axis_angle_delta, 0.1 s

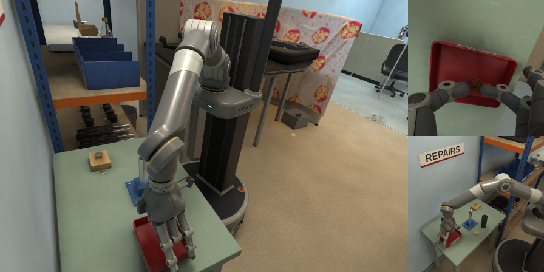R 649 402 53, 1 6 -100, 7 100 6, 17, tips 0 -23 158, 30 95 176, 0 18 160, -30 106 172. Camera 905 732 639, -64 -56 -53, -71 69 12

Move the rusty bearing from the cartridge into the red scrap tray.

position: -0.1 0.0 -1.8; gripper: 0.2; thumb: 0.0 0.8 -0.4; index: 0.0 0.0 0.0; middle: 0.0 -1.3 -0.7; ring: 0.0 0.2 -0.1
